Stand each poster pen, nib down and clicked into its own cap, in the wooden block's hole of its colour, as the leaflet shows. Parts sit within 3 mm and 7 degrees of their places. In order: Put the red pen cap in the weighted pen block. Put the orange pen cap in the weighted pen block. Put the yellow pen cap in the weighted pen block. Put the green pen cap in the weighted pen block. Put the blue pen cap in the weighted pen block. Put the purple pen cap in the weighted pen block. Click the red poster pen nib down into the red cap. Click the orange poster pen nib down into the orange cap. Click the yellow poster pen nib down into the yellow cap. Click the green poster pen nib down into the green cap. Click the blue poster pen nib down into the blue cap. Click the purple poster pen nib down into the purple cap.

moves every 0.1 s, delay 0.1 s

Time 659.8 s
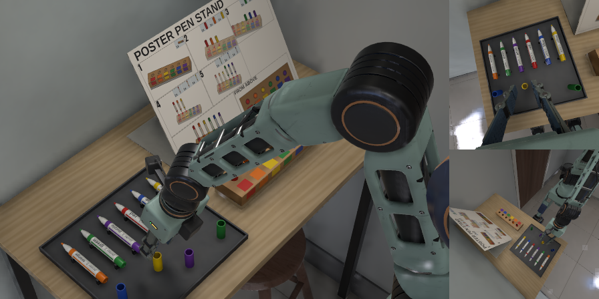C545 R471739428475594523566500575038e543610383

hold
hold
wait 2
R500504500
R500509500
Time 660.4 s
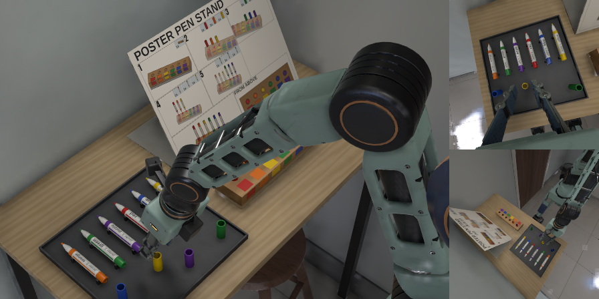C545 R472740428474594523566500575038e542610383

R500515500
R500519500
R500517500
R500511501
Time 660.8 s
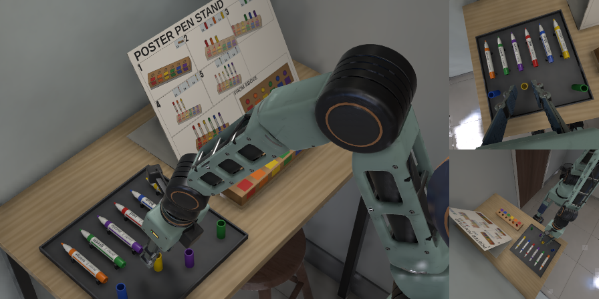C545 R472746428475594523566500575038e538612384

hold
R500501500
hold
R500500500500500500462
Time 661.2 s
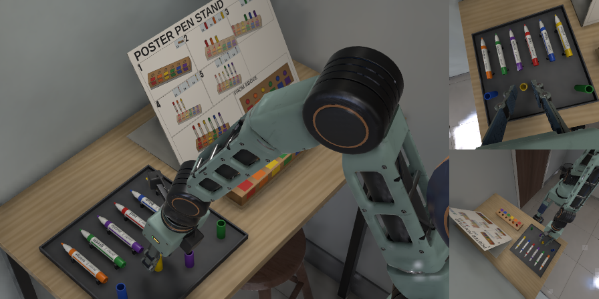C545 R472748428474594523566500575038e536613385

R500500500
hold
hold
hold
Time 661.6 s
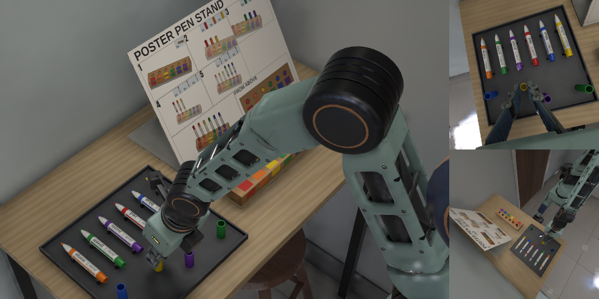C545 R472749428474594523566500575017e536613385

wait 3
R500496500
R501491501
R504484505
R508480511
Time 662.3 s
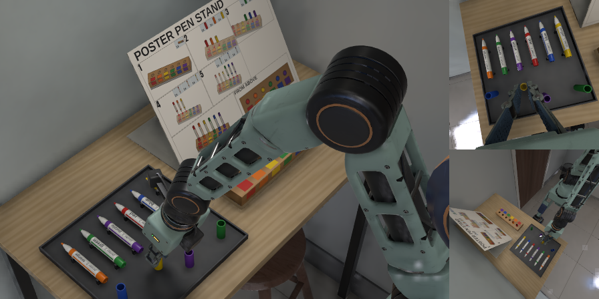C545 R472746429474594523566500575017e539612385

R515477520
R521478528
R527479535
R529480539
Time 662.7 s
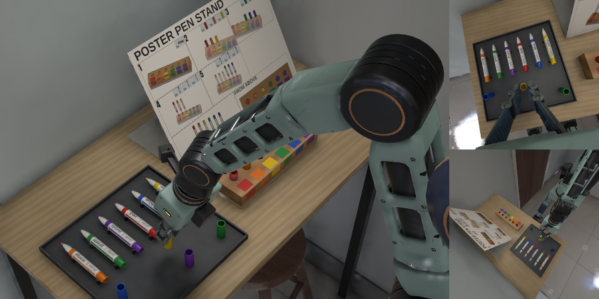C545 R479736438474594523566500575017e550608387

R530481540
R529483538
R529485538
R530489539
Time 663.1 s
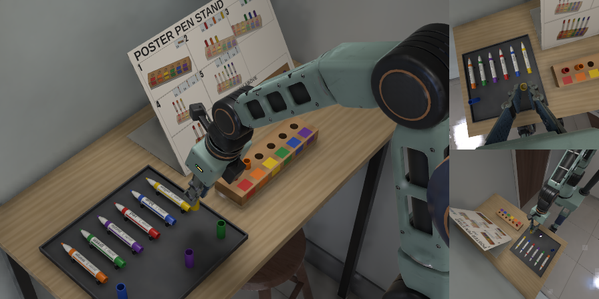C545 R492728455474594522566501575017e557607390

R531495540
R531500542
R532503542
R531504540
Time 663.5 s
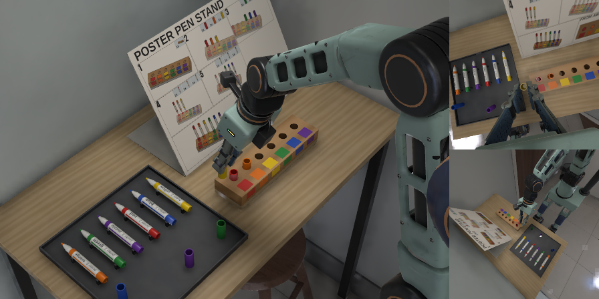C545 R504726470474594522566501575017e558608394

R530506539
R529508538
R524511531e498509521
R517514523e497508518
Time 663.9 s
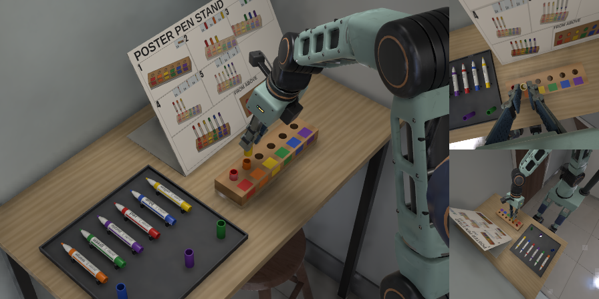C545 R519729489474594521566501575017e559612407

R509516513502500499500
R504515505
R501511500
R500506500
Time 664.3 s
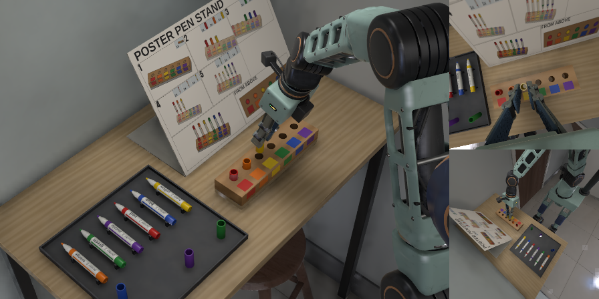C545 R522736494475594523566500575017e558615412

R500503500
hold
hold
hold
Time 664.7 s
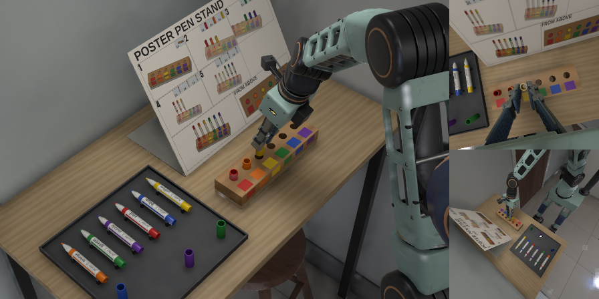C545 R522737494475594523566500575017e558615412

hold
R500500500
R500502500
R499504500
R499505500
R500506500
R501506500
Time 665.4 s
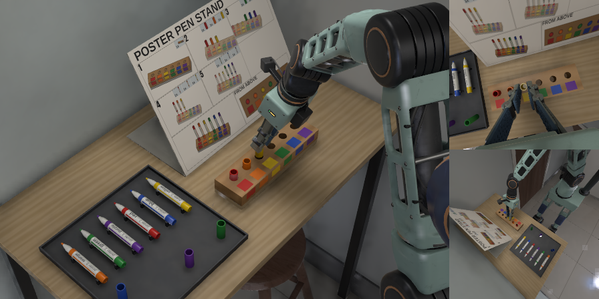C545 R522739494475594523566500575017e558615413

R500505500
R500505500
R500506500
R500506500
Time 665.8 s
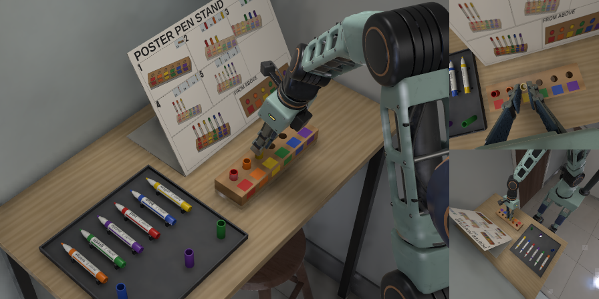C545 R522741494475594523566500575017e557616415

R500506500
R500505500
R500505500
R500506500
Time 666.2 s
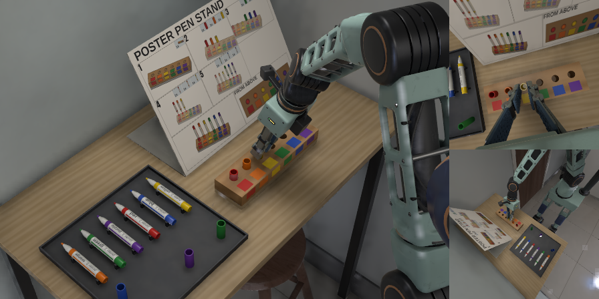C545 R522743494475594523566500575017e557617416

R500505500
hold
hold
R500501499500500500511
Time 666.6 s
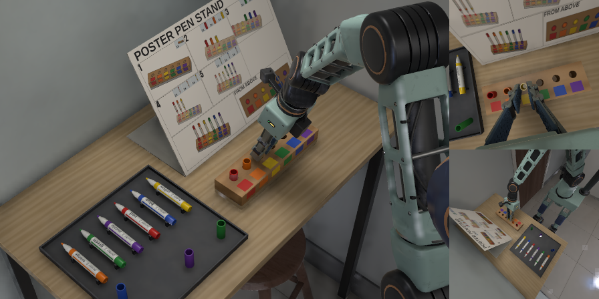C545 R522745494475594523566500575017e557618417

hold
hold
R500501500
hold
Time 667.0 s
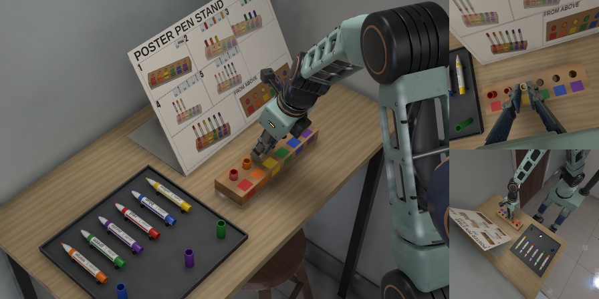C545 R522745493475594523566500575021e557618417

hold
hold
hold
R500497500
R500493500
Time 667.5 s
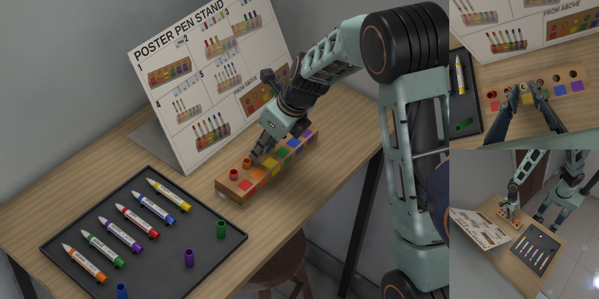C545 R522745494475594523566500575028e557617417

R498488496500500500510
R496485490
R492484481
R488488472
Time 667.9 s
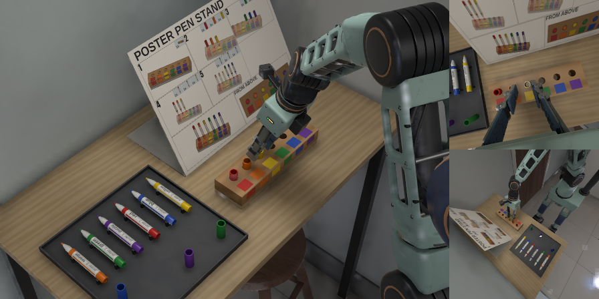C545 R521740490475594523566500575038e558615413

R483493462
R480497455
R479499452
R479500452499500500500
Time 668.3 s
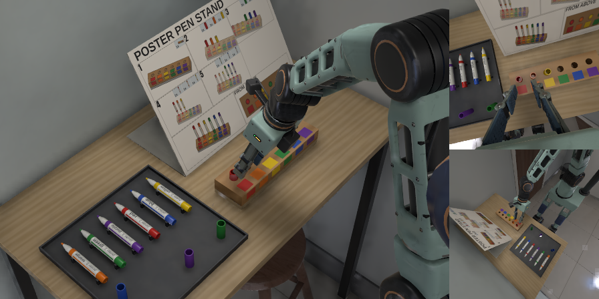C545 R512737471475594523566499575038e558609398

R480500453
R481501455
R484503463
R487505472
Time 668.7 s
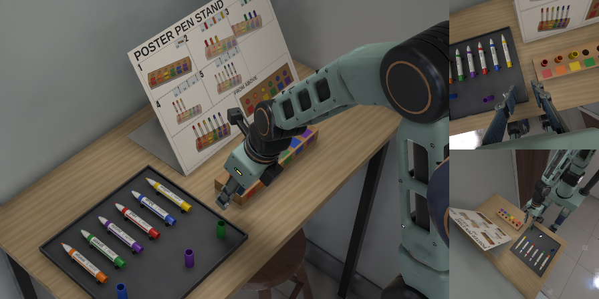C545 R504737452475594523566499575038e558607389

R492506482
R496505491
R499504497
hold
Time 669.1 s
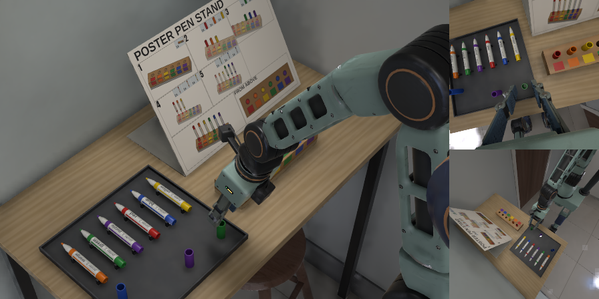C545 R502739447475594523566499575038e557607388

hold
hold
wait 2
R500504500
R500509500
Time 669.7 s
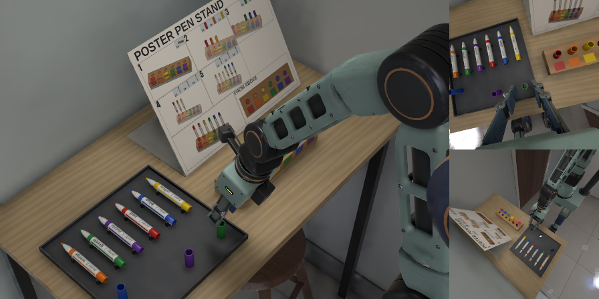C545 R502740447475594523566500575038e557607388

R500515499
R500519499
R500516500
R500511500
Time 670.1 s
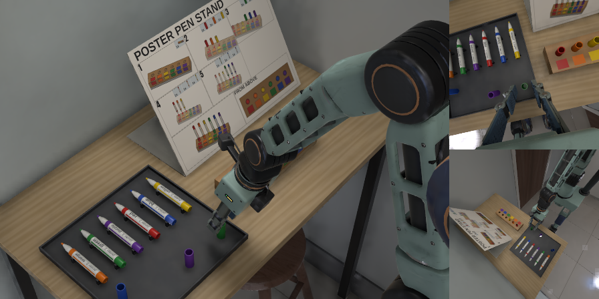C545 R502746447475594523566500575038e554609392

R501505500
hold
R500500500
R500500500500500500462
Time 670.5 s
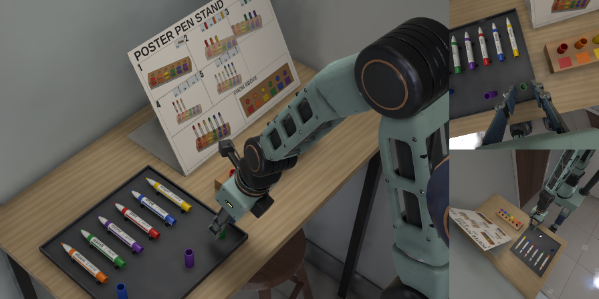C545 R502748447475594523566500575038e552610395

R500500500
hold
hold
hold
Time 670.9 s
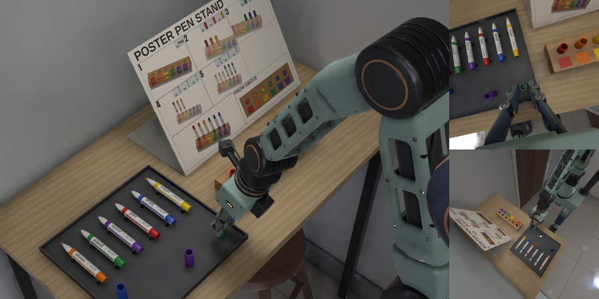C545 R502749447475594523566500575017e552610395

hold
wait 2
R500496500
R500491501
R503484506
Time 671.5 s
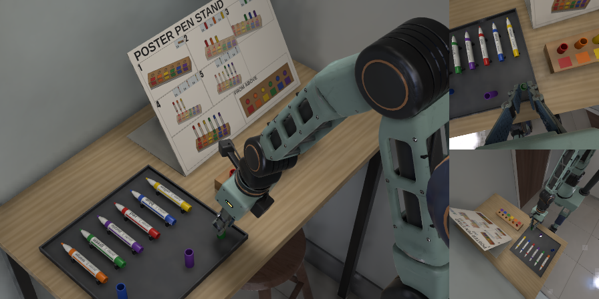C545 R502748447475594523566500575017e552609394

R506480513
R511478522
R515479531
R519481538
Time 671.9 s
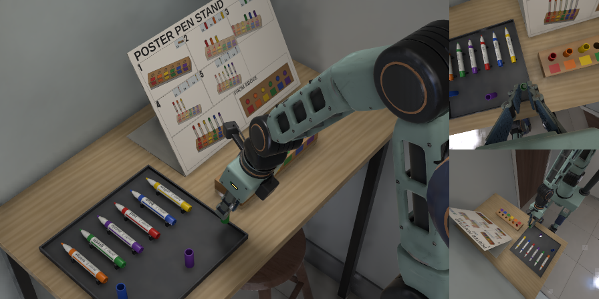C545 R505739454474594522566500575017e559607391

R522483543
R522485544
R522488544
R522492544
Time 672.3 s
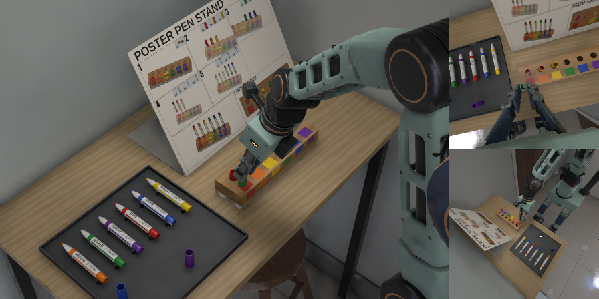C545 R515731473474594522566500575017e560609397

R522495545
R522498545
R522501544
R518507535
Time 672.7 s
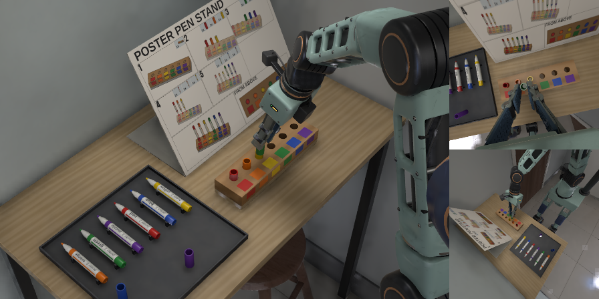C545 R525730492475594522566500575017e560613409

R512511524
R506513513
R502514506
R501511502e496503505
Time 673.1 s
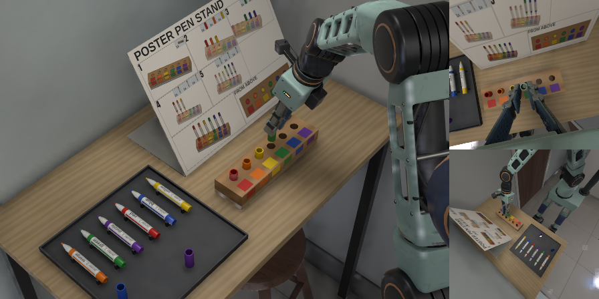C545 R529734501475594522566500575017e560616416

R500507500
hold
hold
hold
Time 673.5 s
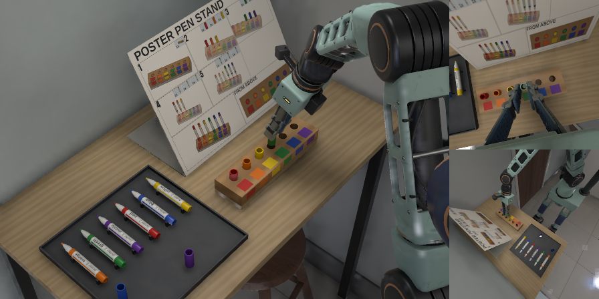C545 R529737501475594522566500575017e559617417

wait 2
R500501500
R500503500
R500505500
R500505500
R500505500
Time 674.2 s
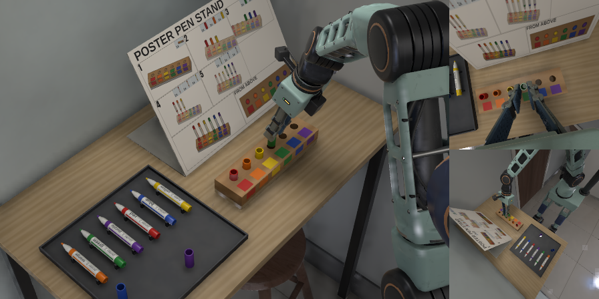C545 R529738502475594522566500575017e559618418

R500506500
R500506500
R500505500
R500505500
